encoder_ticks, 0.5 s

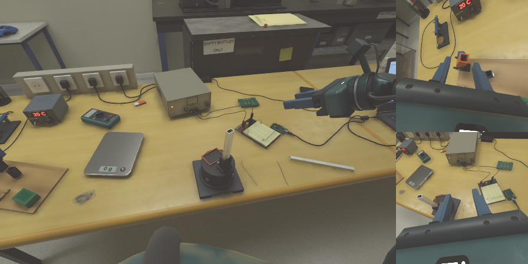R joints 9 55 15 124 -106 73 -4, 470 -313 1073, 71 41 -57, 50 -86 0, 43. L joints 55 73 -70 72 -120 27 -16, 587 593 911, 74 21 -63, -26 -78 -57, 47. Torso joints 406. Base. Head -9 43. Camera 111 -12 1339, 72 -11 -68, -15 -99 0
2151,2672,2217,3461,845,2876,2001,43,2679,2876,1253,2867,681,2354,1868,47,406,0,0,2048,1950,2538

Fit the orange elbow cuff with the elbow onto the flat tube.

2151,2672,2217,3460,845,2876,2001,43,2682,2815,1244,2764,734,2317,1779,47,406,0,0,2048,1952,2538
